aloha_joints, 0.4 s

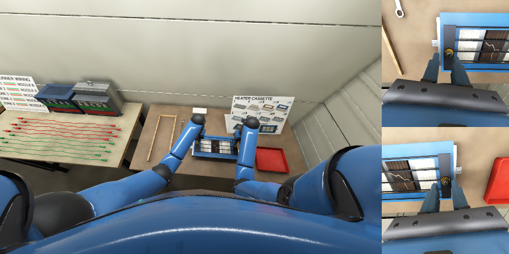R joints 19 4 104 0 -108 163, 436 -339 130, 0 0 -100, -3 -100 0, 28. L joints -36 22 80 0 -102 -164, 476 -69 132, 0 0 -100, -33 -94 0, 28. Torso joints 845. Base. Camera 99 -6 897, 53 -4 -85, -7 -100 0
[-0.624, 0.381, 1.397, -0.003, -1.780, -2.854, 0.29, 0.333, 0.072, 1.816, 0.001, -1.889, 2.840, 0.30, 0.845, 0.000, 0.000, 0.000]

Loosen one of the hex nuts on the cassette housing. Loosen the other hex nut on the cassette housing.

[-0.641, 0.394, 1.373, 0.000, -1.765, -2.840, 0.29, 0.339, 0.067, 1.820, 0.002, -1.888, 2.840, 0.30, 0.845, 0.000, 0.000, 0.000]
